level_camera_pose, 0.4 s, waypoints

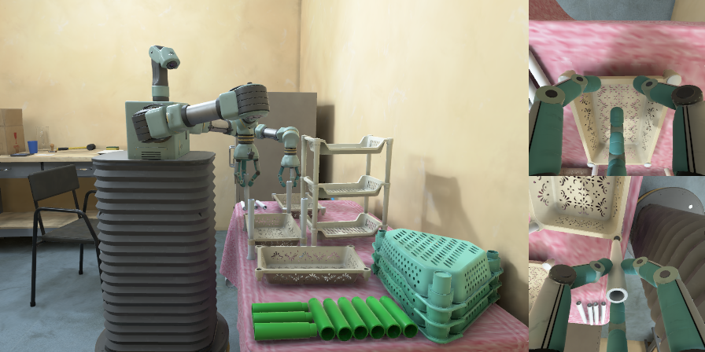R -67 272 1382, 0 100 0, -97 1 26, 12, tips 0 -14 146, 11 7 146, -12 8 146. L 128 362 1795, 0 100 -2, 80 1 60, 43, tips 0 30 147, 26 -15 147, -25 -15 146. Base. Camera 459, 0 17 98, 100 -1 0
R483568596500600500403501526012t500500500i500500500m500500500 L532591699500600498580501560043t500500500i500500500m500500500 B500500500

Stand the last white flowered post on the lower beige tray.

R483575595499600498403500526022t500526485i468480472m532482474 L532591700500600499579500561043i501500500m501501500
